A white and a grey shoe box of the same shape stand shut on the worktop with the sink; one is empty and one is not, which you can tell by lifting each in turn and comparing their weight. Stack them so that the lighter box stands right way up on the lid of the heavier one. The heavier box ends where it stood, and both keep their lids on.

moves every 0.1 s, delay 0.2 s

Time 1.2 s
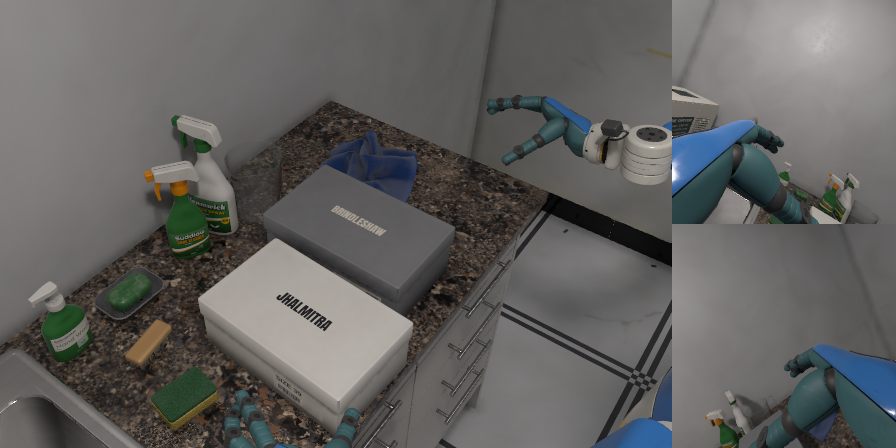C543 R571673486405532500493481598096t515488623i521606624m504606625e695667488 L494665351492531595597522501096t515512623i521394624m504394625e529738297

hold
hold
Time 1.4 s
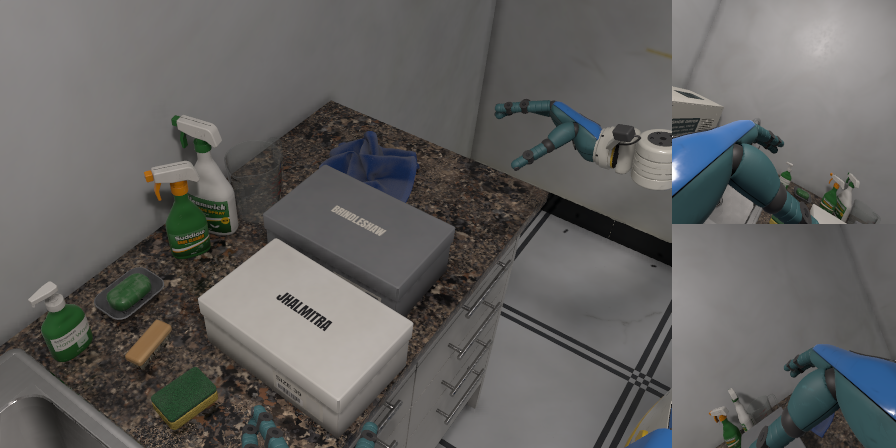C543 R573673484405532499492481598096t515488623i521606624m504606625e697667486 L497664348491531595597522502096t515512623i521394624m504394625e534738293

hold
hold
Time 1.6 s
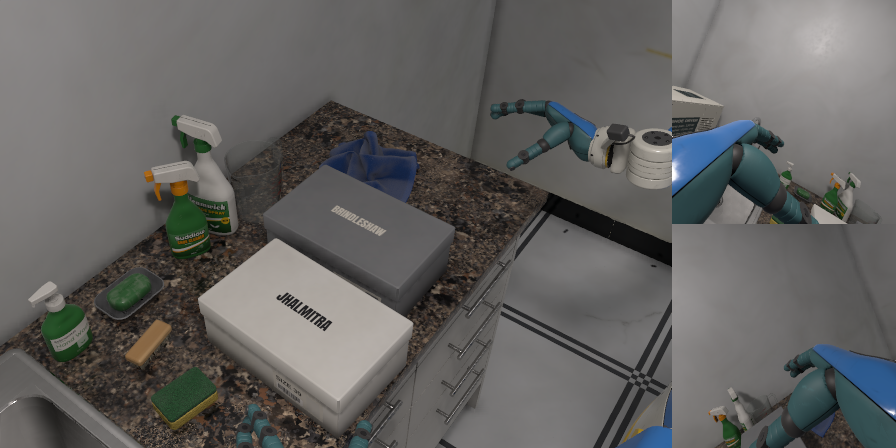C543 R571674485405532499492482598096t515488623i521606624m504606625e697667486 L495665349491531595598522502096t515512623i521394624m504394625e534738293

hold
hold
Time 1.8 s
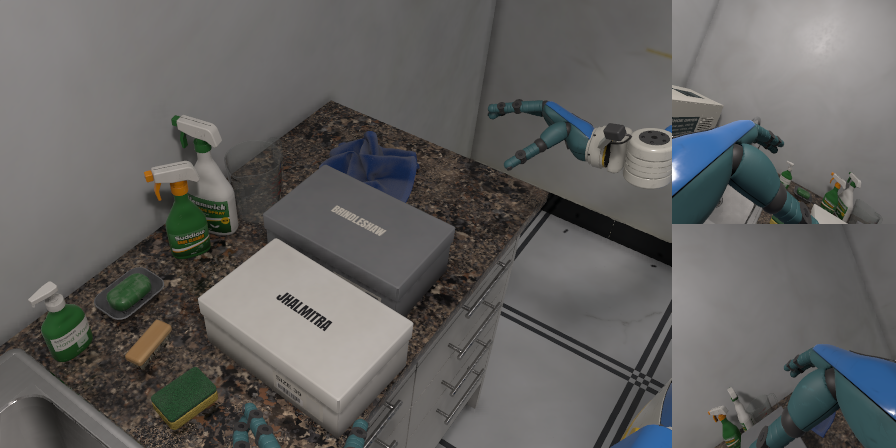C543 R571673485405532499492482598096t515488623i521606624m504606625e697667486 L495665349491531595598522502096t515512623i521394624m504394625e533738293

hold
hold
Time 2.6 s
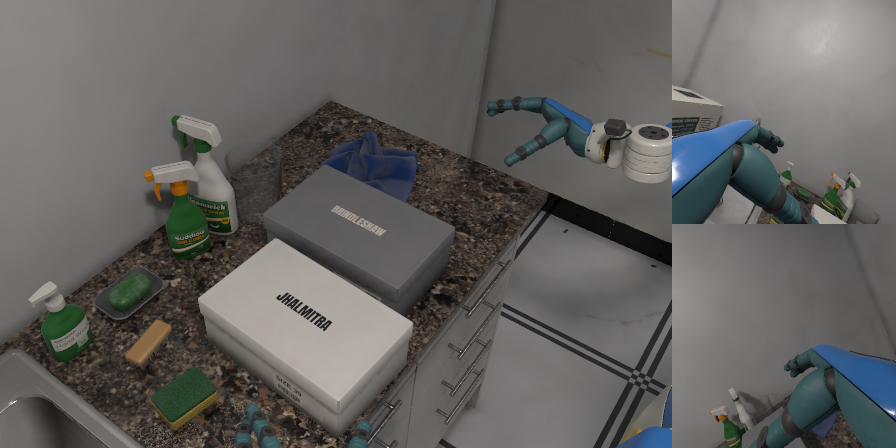C543 R570674489405531495489483598096t515488623i521606624m504606625e699670486 L495665349491531595598522502096t515512623i521394624m504394625e534738293

R497511525498492503500e505525506
R497515524498492503500e504526506
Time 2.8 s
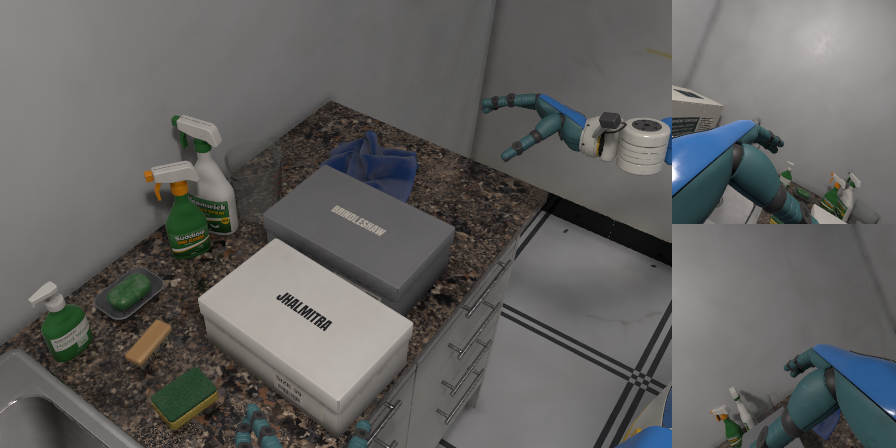C543 R570676493405530491486484598096t515488623i521606624m504606625e700672487 L495665349491531595598522502096t515512623i521394624m504394625e534738293

R496516520498491503500e501523505
R495517515499491503500e499520505
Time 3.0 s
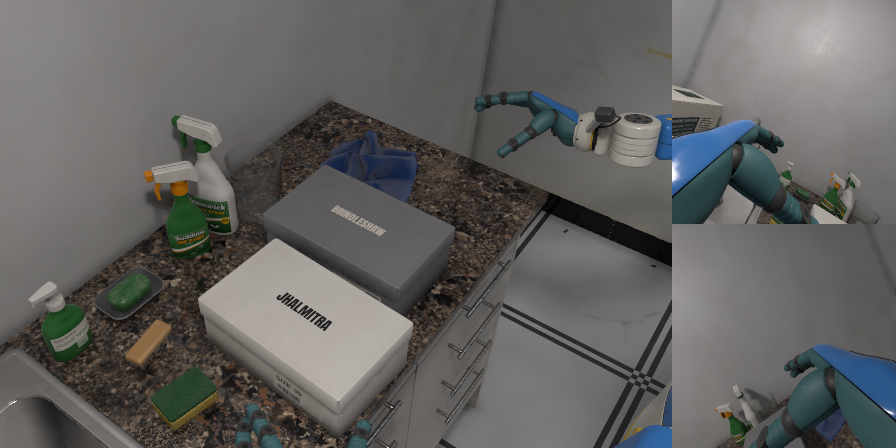C543 R568679500405527484479485597096t515488623i521606624m504606625e701680489 L495665349491531595598522502096t515512623i521394624m504394625e534738294

R495514510500493502500e499517505
R497511506500495502500e498514504
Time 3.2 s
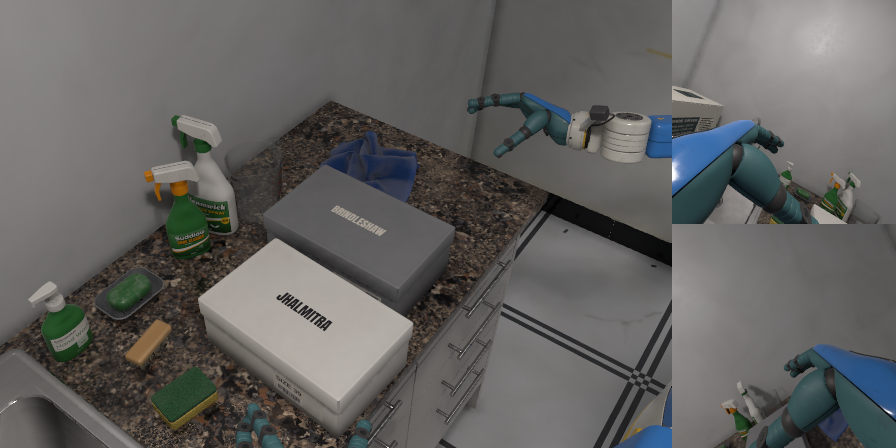C543 R567682502406525478474486596096t515488623i521606624m504606625e701682489 L495665349491531595598522502096t515512623i521394624m504394625e534738293

R499506503499497501500e497510503
Re499503501
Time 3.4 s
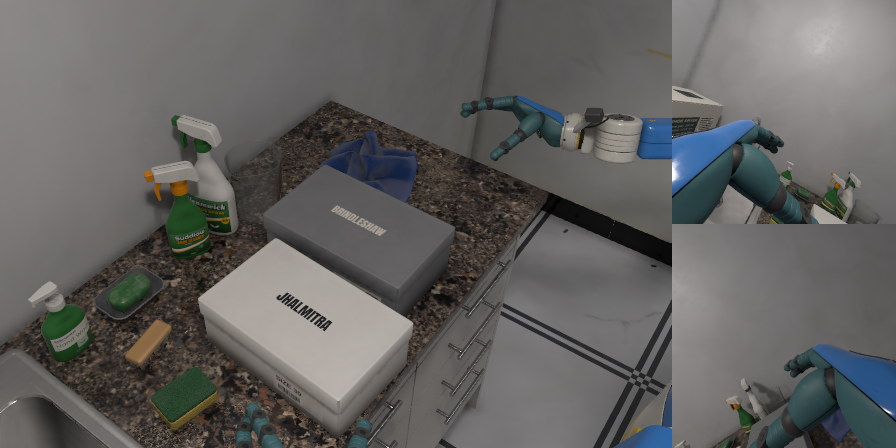C543 R566686504407524473469485594096t515488623i521606624m504606625e701688491 L495665349491531595598522502096t515512623i521394624m504394625e533738293

R501499499500500500500
hold
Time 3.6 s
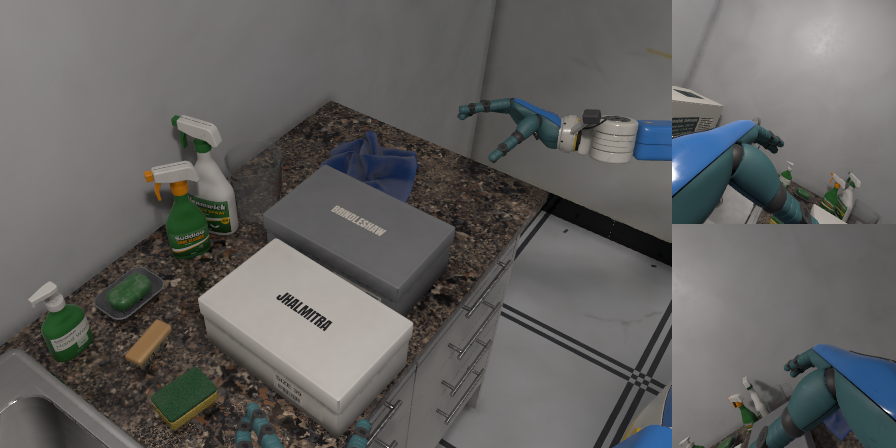C543 R566687505407523472468486594096t515488623i521606624m504606625e701689491 L495665349491531595598522502096t515512623i521394624m504394625e534738293

hold
hold
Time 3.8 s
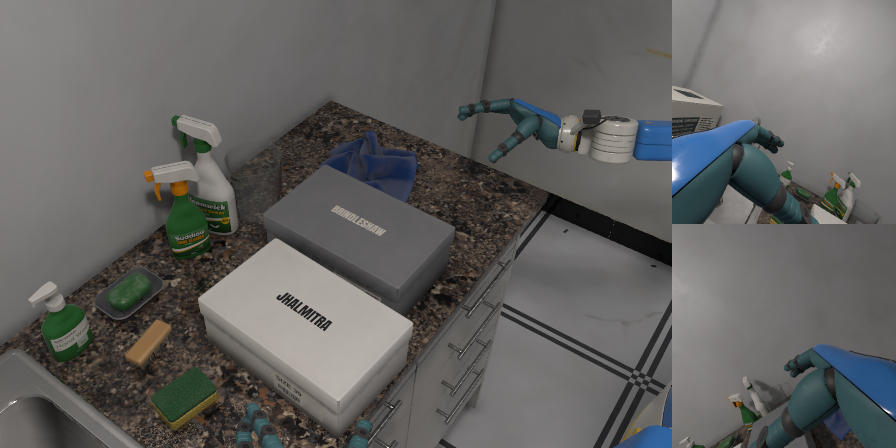C543 R566687505407523472468486594096t515488623i521606624m504606625e701689491 L495665349491531595598522502096t515512623i521394624m504394625e533738293

hold
R502498499
R503497499
hold
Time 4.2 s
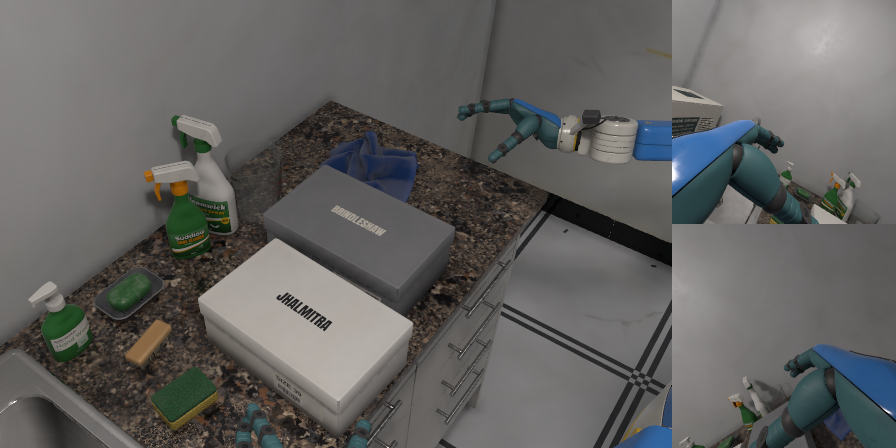C543 R566687505407523472468486594096t515488623i521606624m504606625e700689491 L495665349491531595598522502096t515512623i521394624m504394625e533738293

hold
hold
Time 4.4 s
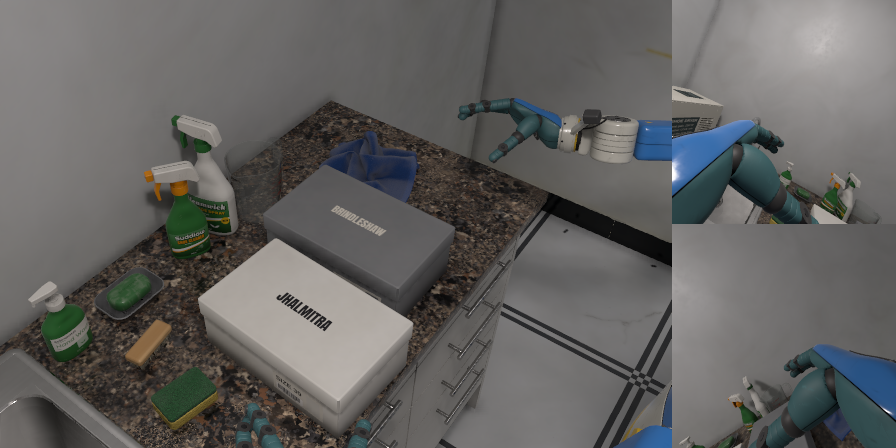C543 R566686504407523472468486594096t515488623i521606624m504606625e701689491 L495665349491531595598522502096t515512623i521394624m504394625e533738293

Lt505497501i500497499m500499500
Lt534476501i501487494m500492499
Lt557446489i503478488m500478495
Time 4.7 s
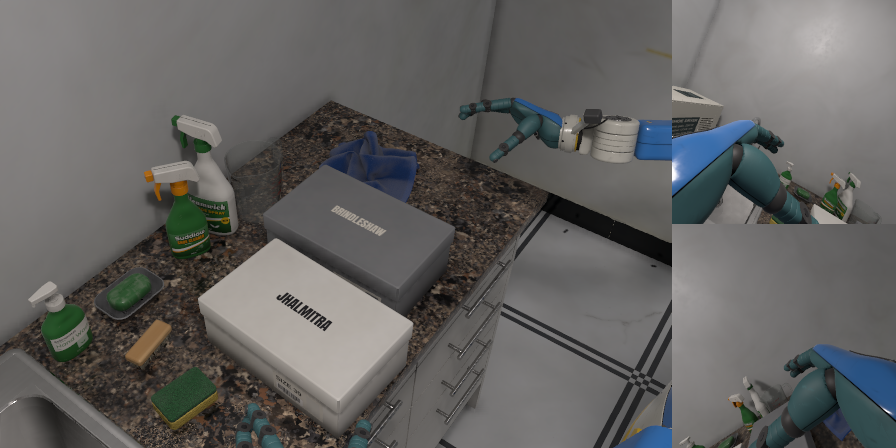C543 R566686504407523472468486594096t515488623i521606624m504606625e701689491 L495665349491531595598522502096t515512623i521394624m504394625e533738293

Lt553420469i505468477m500465486
Lt516411453i504474479m500468484
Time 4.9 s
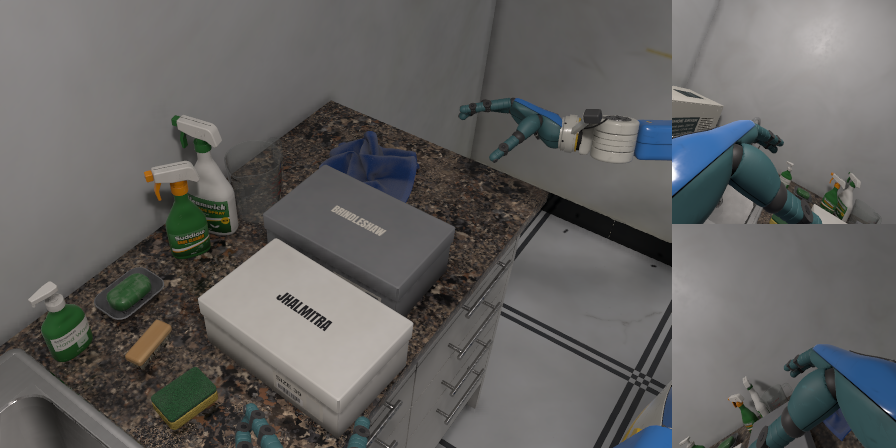C543 R566686504407523472468486594096t515488623i521606624m504606625e701689491 L495665349491531595598522502096t525507625i521391623m504392625e533738293

Lt486432460i503485486m500479486
Lm500490491
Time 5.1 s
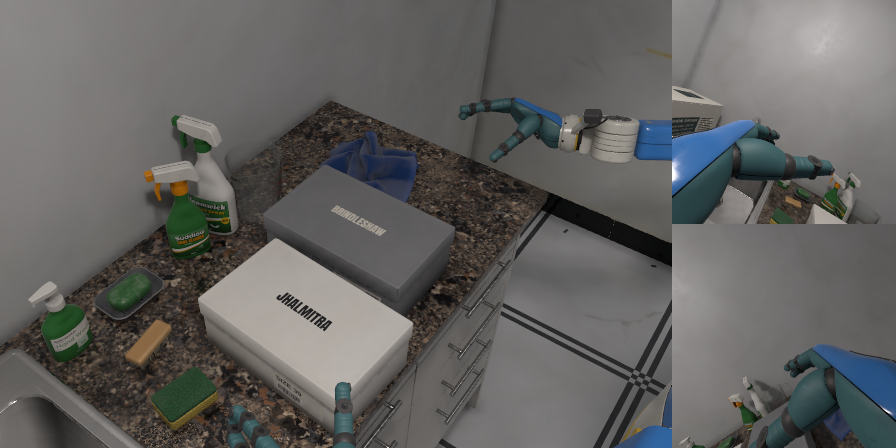C543 R566686504407523472468486594096t515488623i521606624m504606625e701689491 L495665349491531595598522502077t571465615i524374613m504372620e533738293

Lt487486491i501497496m500493492
Lt493495497
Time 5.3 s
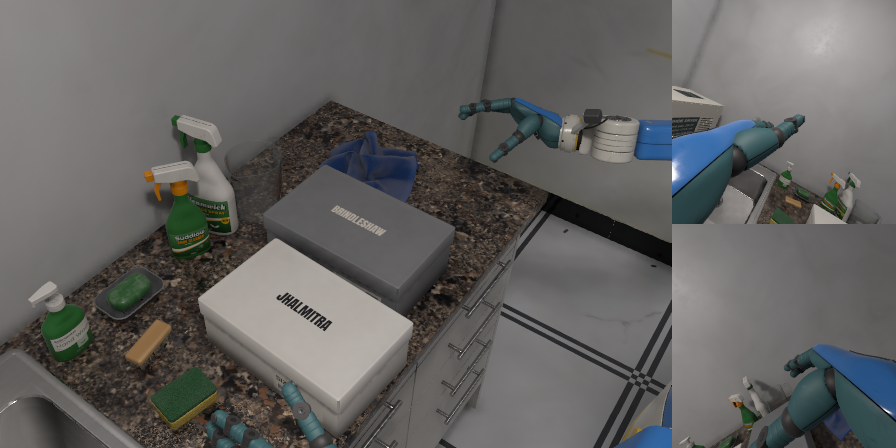C543 R566686504407523472468486594096t515488623i521606624m504606625e701689491 L495665349491531595598522502039t572412584i526361602m504354610e533738293

Rt505503501i500503499 Lt496498499
Rt534524501i501513494m500508499 Lt497499501
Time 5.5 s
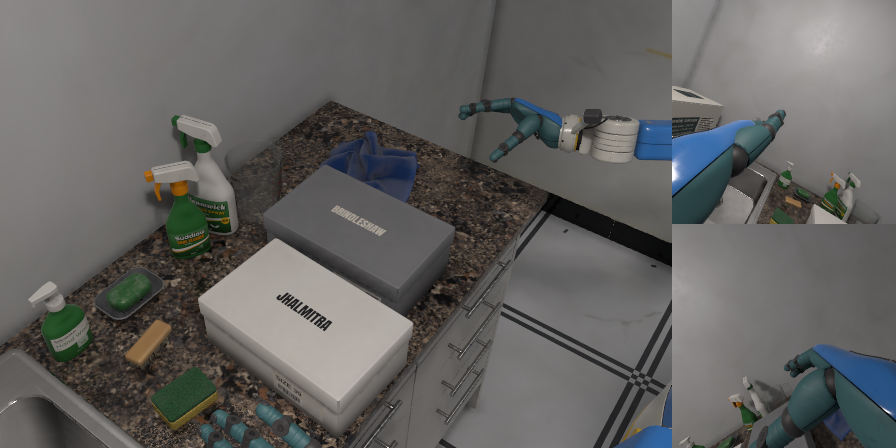C543 R566686504407523472468486594096t515488623i521606624m504606625e701689491 L495665349491531595598522502028t560399575i526361603m504350605e533738293

Rt557554489i503522488m500522494 Lt499499500
Rt553580469i505532477m500535486
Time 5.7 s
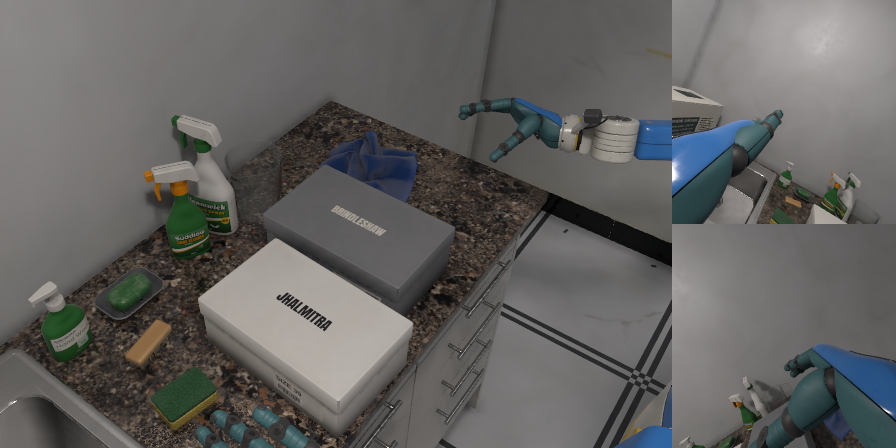C543 R566686504407523472468486594096t516489623i521606624m504606625e701689491 L495665349491531595598522502027t557397574i526361602m504347602e533738293

Rt516589453i504526479m500532484
Rt486568460m500522486 Lt501500500
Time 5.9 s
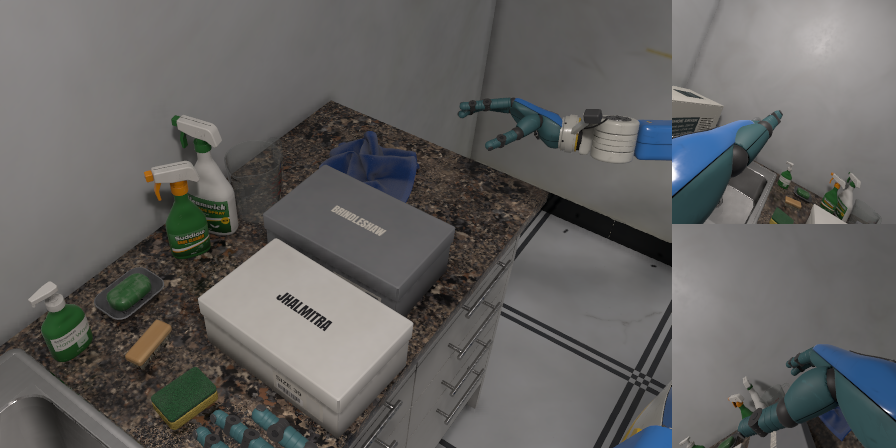C543 R566686504407523472468486594092t548509624i522616619m504615624e701689491 L495665349491531595598522502027t556396575i526361602m504347602e533738293

Ri501505494m500513489
Rt487514491i501503496m500507493
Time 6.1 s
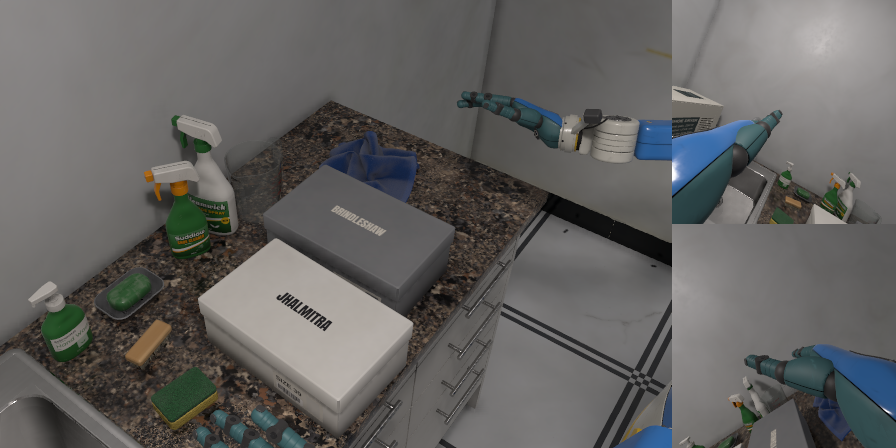C543 R566686504407523472468486594048t576578590i526639603m504644611e701689491 L495665349491531595598522502027t556396574i526361602m504347602e533738293

Rt493505497i501503496 Lt499500500
R498499497499500499500i501503496 L501500503500501499500
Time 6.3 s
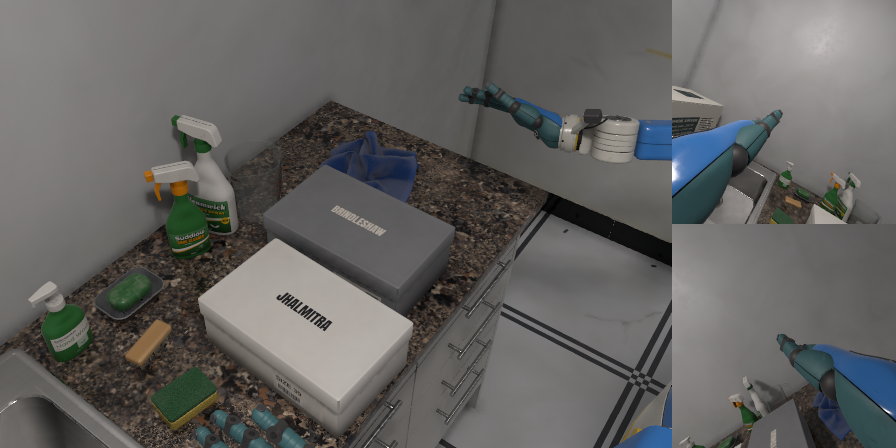C543 R566686504407523472468486594031t563599577i526640601m504649606e701689491 L495665349491531595598522502027t557396574i526361602m504347602e533738293

R491500493497500498500t497501501 L500503510499502496500
R485501489495500497500t499500501i500503496e484493509 L498506517498503493500
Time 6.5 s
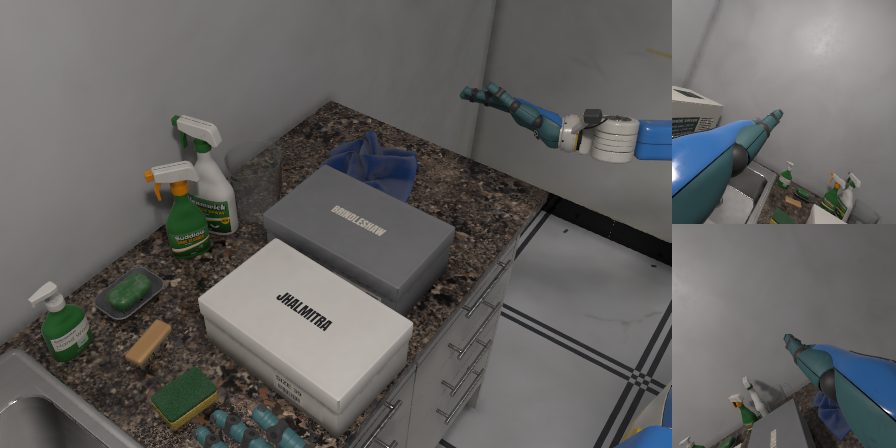C543 R566686504407523472468486594029t558602575i526640601m504653603e701689491 L495665349491531595598522502028t558397574i526361602m504347602e533738293

R481501487493500496500t499500500e479507514 L496509522498503492500t498499500
R480502485493500496500e473520517 L496509525498504491500t500500501
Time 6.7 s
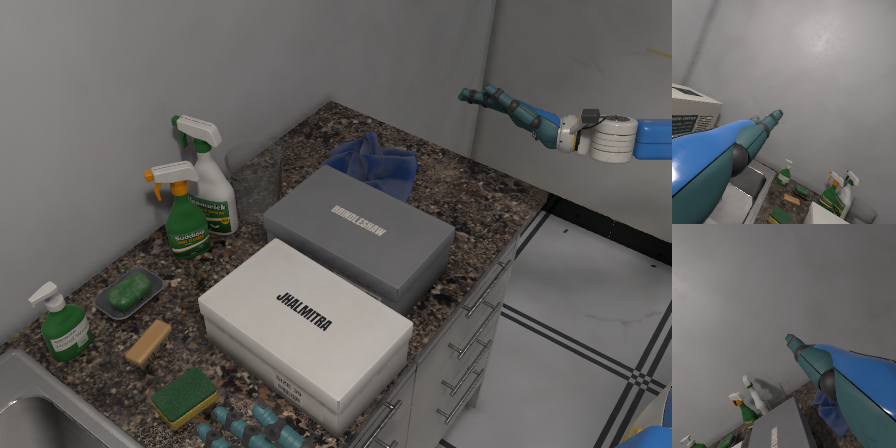C543 R564687503407524471468488594028t556604574i527640601m504653602e699686491 L496666351494532595598520500028t557397574i526361602m504347602e533738294

R477503483492500495500e468525519 L496510528498504490500t501500500
R470505479490500493500e454525521 L494513534497506487500t501500500e495496503
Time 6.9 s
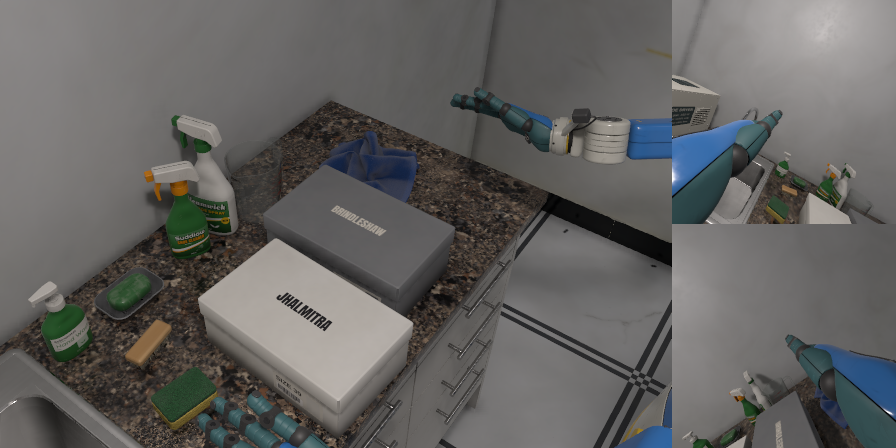C543 R560687501408525470468494595028t555604575i526640601m504653602e695687494 L495668356498534594599514497027t556396574i526361602m504347602e532736294

R464506476488500492500e443523520 L491517540497507485500e488490510
R460507474487500492500e439520516 L489519544496507484500t501500500e484490515
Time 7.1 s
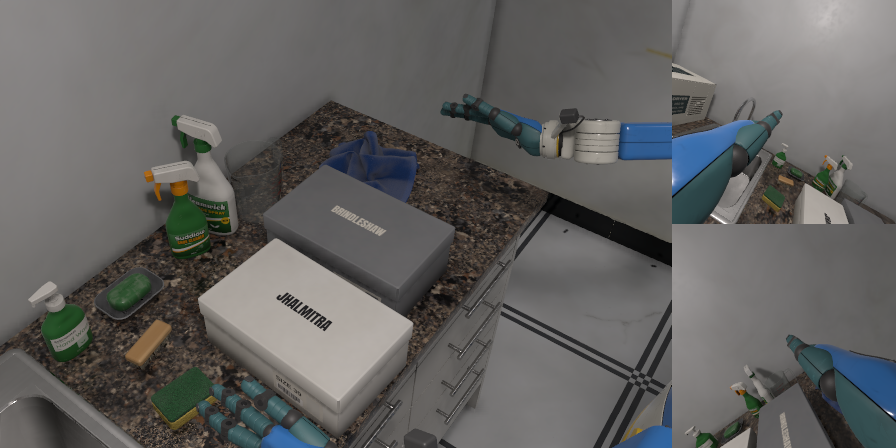C543 R555688497409527469468501595028t555604574i526640601m504653602e688693498 L494670362504535594600506494027t556396575i526361602m504347602e531735295

R459508475487500492500 L488520545496507483500
R460507476488500492500 L488520545496507484500
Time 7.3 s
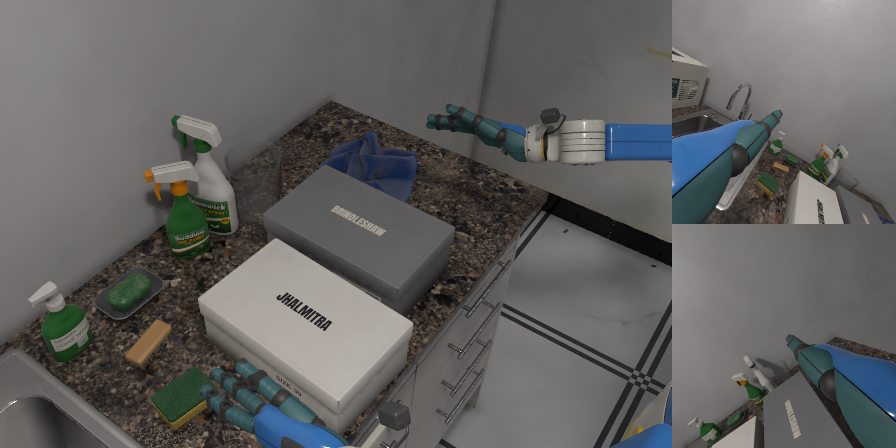C543 R546691491411530466469514594028t555604574i526640601m504653602e670700504 L492675373515537592599492487027t556396574i526360602m504347602e527732298

R461508476488500492500 L488521545496507484500t499500500
R460509477487500492500 L487521545497507484500
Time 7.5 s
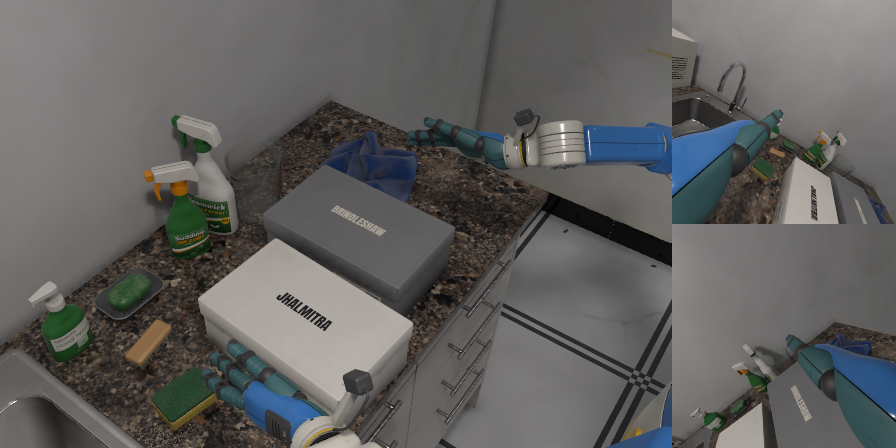C543 R539692487412531463469522593028t555604574i526640601m504653602e663701505 L490679380522537590597482484028t558397574i526360602m504347602e525731300

R460511478487500492500 L485522545497507484500
R460512480488500492500e451500490 L484523546497506484500
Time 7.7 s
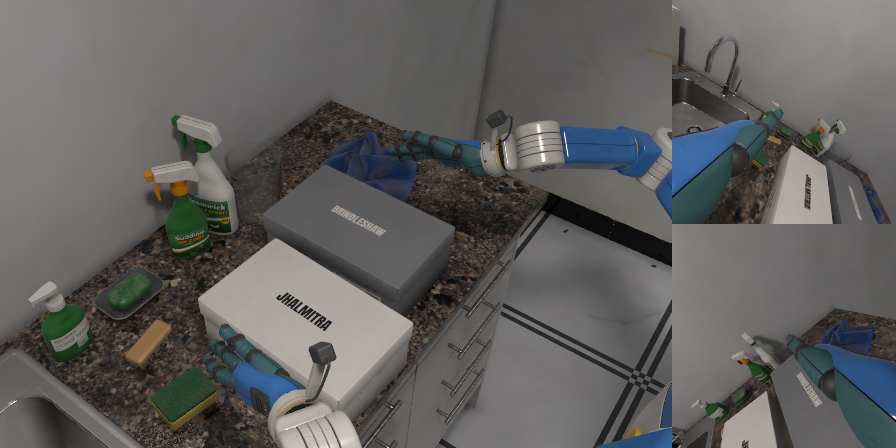C543 R530694481414533460471532590028t555604574i526640601m504653602e650703505 L487684390531537587593470479028t558397574i526360602m504347602e522729305

R461513481488501492500 L484523545496506485500t497499500
R462513482488501493500 L484523544496506485500t499500500
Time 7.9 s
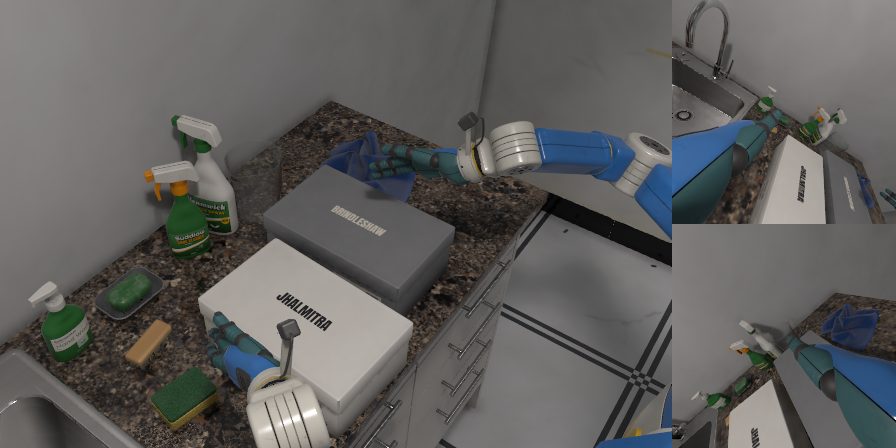C543 R519698475417535456474545585028t555604574i526640601m504653602e633704502 L483690402543534584586455474028t557397574i526360602m504347602e517727315

R462513482488500493500 L484524544497506485500t501500500
R464513484489500493500 L484524543497506486500t501500500
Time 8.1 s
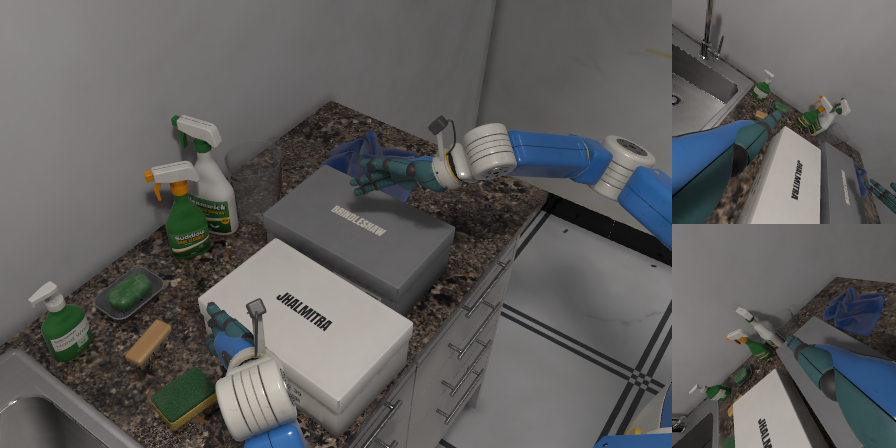C543 R512700472419536454476552582028t555604574i526640601m504653602e629704501 L480694409548532582580447473027t556396574i526360602m504347602e516726319

R468513486490501494500 L486522539497505488500
R476510489492501496500 L490517529498504491500
